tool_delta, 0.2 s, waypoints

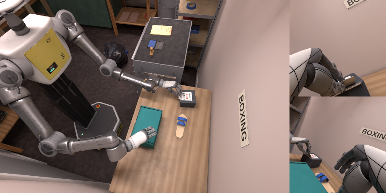R -33 890 283, 42 82 39, 77 -55 32, 54, tips 13 16 134, 24 86 135, 6 86 135, -11 87 131. L 207 984 610, 63 69 -35, -72 69 5, 0, tips 17 -41 135, 25 -56 136, 7 -56 136, -11 -56 132. Base. Camera 1083, -5 85 52, 100 6 0

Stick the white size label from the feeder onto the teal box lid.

R500500501500500500501t500499500i500500500m500500500r500500500 L500497500500500500501t501489495i498509496m499506496r500503499
